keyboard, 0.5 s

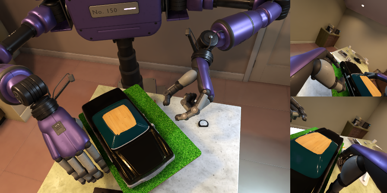R -291 827 450, 14 98 10, 56 1 -83, 168, tips 27 -19 216, 37 183 218, 7 183 219, -22 184 213, -49 181 180. L 41 732 567, -79 41 -46, -52 -3 86, 32, tips 29 -44 209, 29 -128 215, 9 -76 130, -17 -70 116, -37 -68 104. Camera 971, -7 75 66, 100 9 0

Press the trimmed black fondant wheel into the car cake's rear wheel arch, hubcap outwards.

L> z88 thumb -1 36 -1 index 0 -30 -2 middle 1 0 0
